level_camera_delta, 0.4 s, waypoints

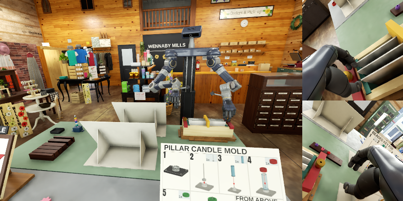R 188 388 1043, -8 94 -34, -22 -35 -91, 35, tips 14 22 124, 24 72 125, 6 72 125, -10 40 66, -21 39 60. L 534 457 946, 0 100 0, 13 0 99, 33, tips 15 -23 124, 24 -69 125, 6 -73 126, -10 -40 66, -21 -39 59. Base. Camera 1446, -1 30 95, 100 3 0

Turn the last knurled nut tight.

R499500501500500500501t500500500m500500500r500500500l500500500 L528498471500500500499t500500500i500499500m500503499r500500500l500499499 B500500500
